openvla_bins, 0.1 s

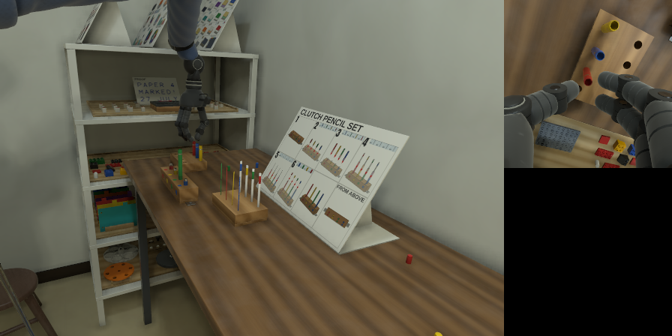R -227 -124 1274, -6 96 26, -65 16 -74, 20, tips 0 -22 176, 15 21 178, -15 20 178. Base. Camera 412, 5 -95 -32

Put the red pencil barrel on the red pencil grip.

128 131 129 128 128 128 34 128 128 128 128 128 128 128 128 128 128 128 128
